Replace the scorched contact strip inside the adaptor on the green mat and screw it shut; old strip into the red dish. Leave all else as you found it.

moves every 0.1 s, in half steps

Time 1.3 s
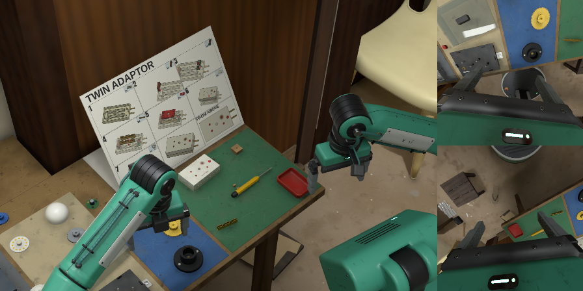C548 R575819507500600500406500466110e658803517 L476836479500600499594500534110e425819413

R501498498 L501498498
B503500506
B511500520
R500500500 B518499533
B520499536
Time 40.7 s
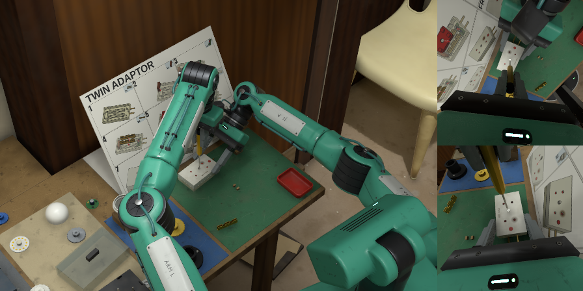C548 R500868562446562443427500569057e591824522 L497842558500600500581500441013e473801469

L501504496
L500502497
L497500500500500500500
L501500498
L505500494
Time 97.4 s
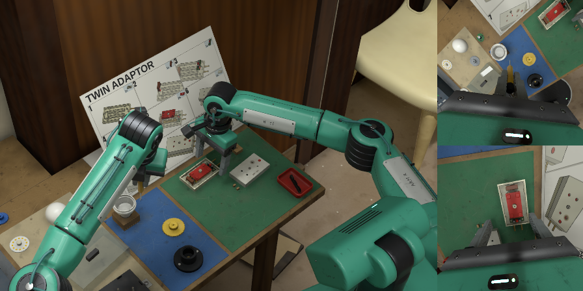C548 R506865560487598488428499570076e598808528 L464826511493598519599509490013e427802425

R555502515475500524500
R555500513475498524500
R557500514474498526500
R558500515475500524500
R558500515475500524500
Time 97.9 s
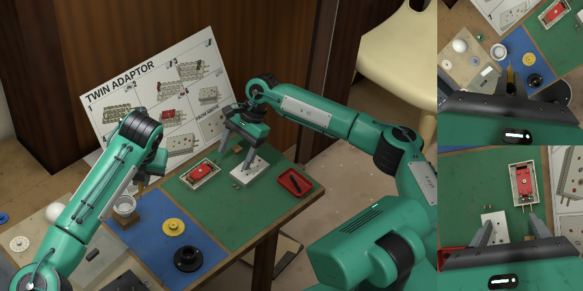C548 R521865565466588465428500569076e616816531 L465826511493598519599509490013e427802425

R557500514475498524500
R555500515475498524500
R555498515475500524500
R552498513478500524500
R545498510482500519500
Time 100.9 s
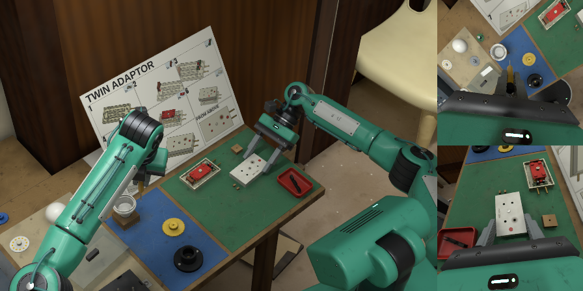C548 R534871565446562442427500568057e627830528 L465826512493598519599509490013e427802425

R500478497
R497466498
R490460497
R465468497502502501500
R435484495
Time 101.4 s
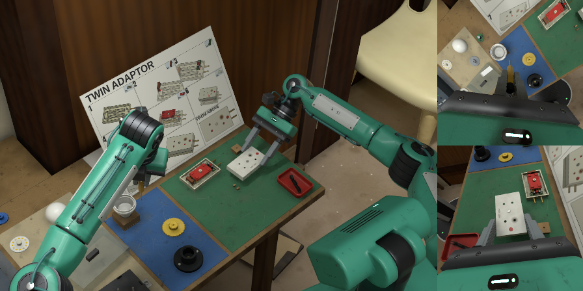C548 R532864565446562443427500569057e625827529 L465826511493598519599509490013e427802425

R419494496500502500500
R422498495
R439500495500502500500
R461498496
R482498497
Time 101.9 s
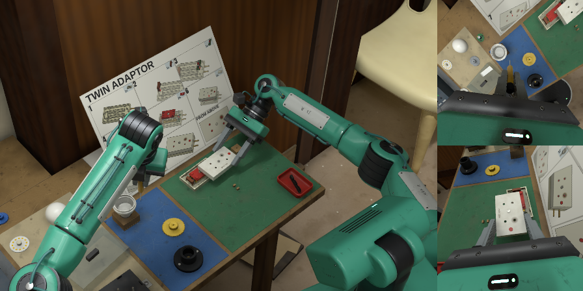C548 R513863565445562443428500570057e607825527 L464826511493598519599509490013e427802425

hold
R501498498
hold
hold
R502498497
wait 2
R502498497
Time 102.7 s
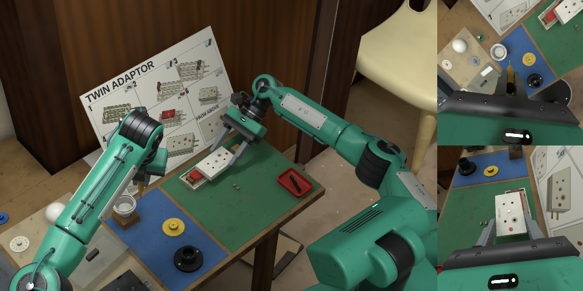C548 R512864565445562443428500570057e606825527 L464826511493598519599509490013e427802425

hold
hold
R480498490 L514500515498502499500
R458498482 L528504533496504499500
R451500482 L543508553493508500500
R461506486 L551508566493508500500
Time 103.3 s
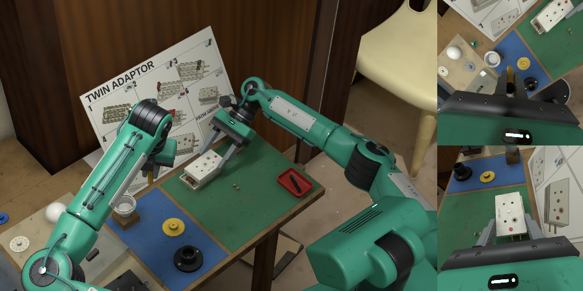C548 R503864562445561443428500570057e599824526 L471827520495599515599507485013e431801433

R478512489 L559510572491510499500
R495518494 L560510573492510497500
R502518497 L559510575492510497500e573486577
R504514495 L559510575493510500500
R504508495 L559510575493510500500
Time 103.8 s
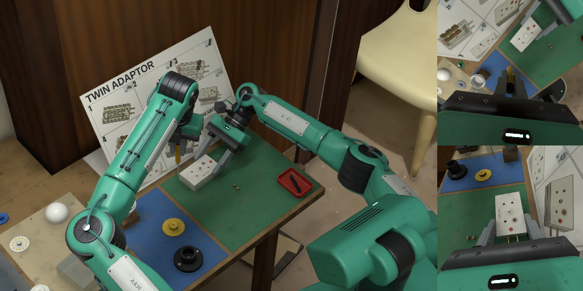C548 R501868561445561444428500570057e595825524 L486830541498600506597504476013e449799454

R504508495 L558512574492510497500
R502506497 L554514571492510497500
R502502497 L550518564494508498500
L534526542497506500500
L513530519
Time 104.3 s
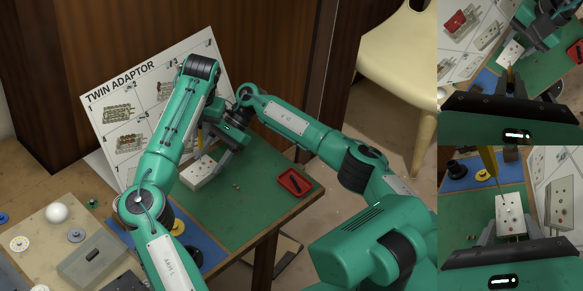C548 R501868561445561443428500570057e594825523 L498836557500600500595500469013e473797469

L502520504
L498506499500500500500
hold
hold
L500510497500484500500
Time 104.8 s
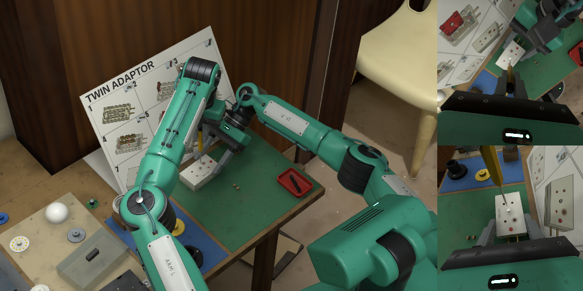C548 R501868561445561444428500570057e594825524 L497838558500600500595500470013e473799469

L500520497500472500500
L500516497501480498500
L501504498501492498500
hold
hold
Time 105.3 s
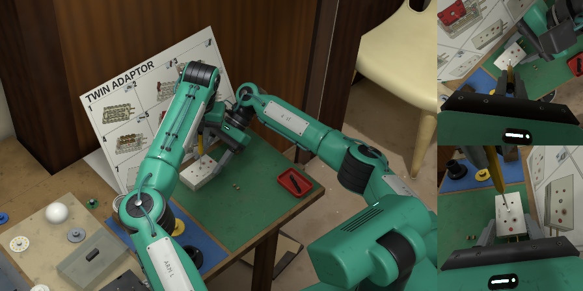C548 R501868561445561444428500570057e594825524 L497841558500600500598500482013e473801469

L500502497
L500504497
L497502498
L496500499
L500500497
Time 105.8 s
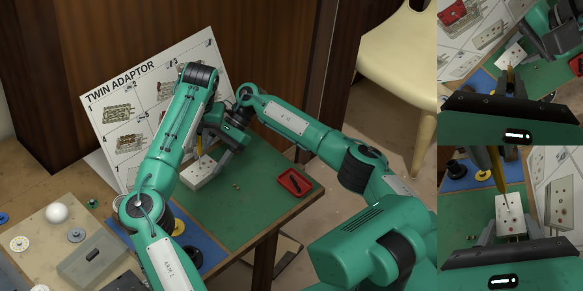C548 R501868561445561444428500570057e594825524 L497842558500600500598500482013e473801469

L505500496499500502500
L505502496
L501504498
L498502499
hold
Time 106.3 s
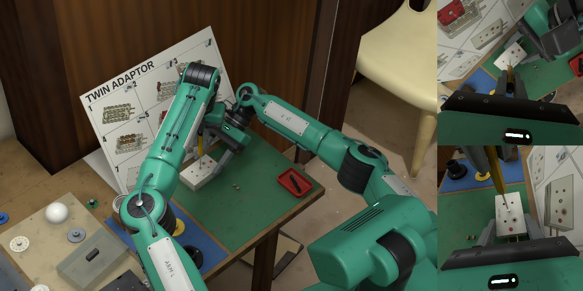C548 R501868561445561444428500570057e594825524 L497842558500600500598500482013e473801469

hold
L500502497500544500500e502496501
L500502497500588500500
L500502497500602500500
L501502498500604500500
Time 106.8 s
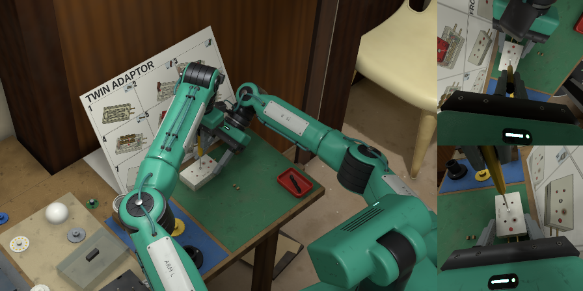C548 R501868561445561444428500570057e594824523 L497842558500600500571500429013e473801469

L501502498500604500500
Re490500497 L502502497500604500500e503494502
L501502496500604500500
L501502496500604500500
L501502496498604499500
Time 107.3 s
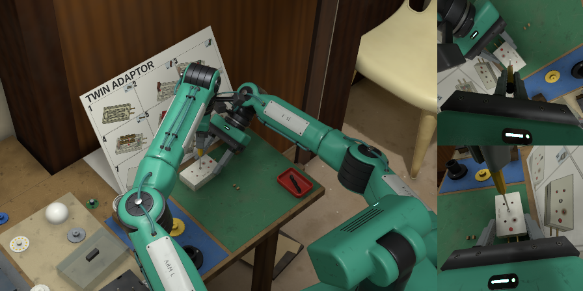C548 R501868561445561444428500570057e594824524 L497842558499600500491500400013e472800469

L501502496498604499500
L501502496498606499500e506496502
L501502496497606500500
L501502496497604500500
L501502496497604500500
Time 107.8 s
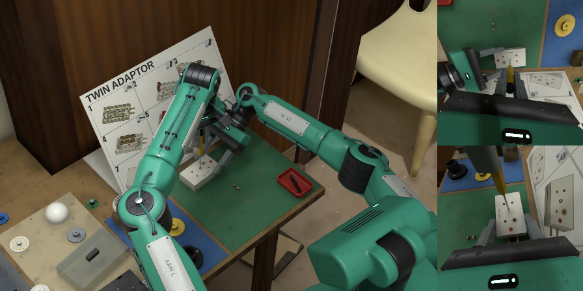C548 R501868561445561444428500570057e595825524 L497842558500600500408500460013e472799469

L499502494497604500500e508500503
L499500494497594500500
L499496494498546499500
L499490494497488500500
L501490496497440500500
